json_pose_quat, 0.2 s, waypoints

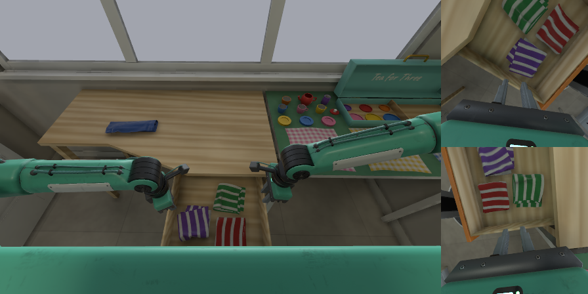R 372 -156 810, -3 20 -98, 100 0 -3, 25. L 355 171 790, 2 -9 -100, -92 -38 2, 28. Base. Head 0 52. Camera 130 0 1396, 61 0 -79, 0 -100 0
{"right": {"position": [0.372, -0.156, 0.810], "rotation": [0.079, -0.706, -0.701, -0.060], "gripper": 0.025}, "left": {"position": [0.355, 0.171, 0.790], "rotation": [0.034, 0.830, -0.555, 0.033], "gripper": 0.028}, "base": [0.000, 0.000, 0.000], "head": [-0.002, 0.907]}

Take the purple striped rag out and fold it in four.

{"left": {"position": [0.363, 0.163, 0.784], "rotation": [0.019, 0.871, -0.491, 0.015]}}
